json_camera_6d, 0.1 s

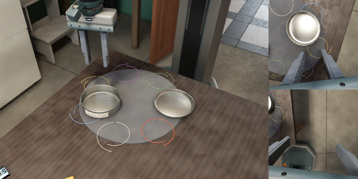R -260 -356 871, -1 74 68, -75 -46 49, 128. L -113 -88 831, 0 73 68, -98 -14 15, 46. Camera 615, 1 -74 -68
{"right": {"position": [-0.260, -0.356, 0.871], "rotation": [-0.667, 0.500, -0.553, -0.745, -0.458, 0.485], "gripper": 0.128}, "left": {"position": [-0.113, -0.088, 0.831], "rotation": [-0.206, 0.667, -0.717, -0.979, -0.138, 0.153], "gripper": 0.046}}

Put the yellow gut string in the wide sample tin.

{"right": {"position": [-0.261, -0.356, 0.871], "rotation": [-0.667, 0.499, -0.553, -0.745, -0.457, 0.485], "gripper": 0.128}, "left": {"position": [-0.161, -0.062, 0.875], "rotation": [-0.119, 0.670, -0.733, -0.993, -0.089, 0.081], "gripper": 0.046}}
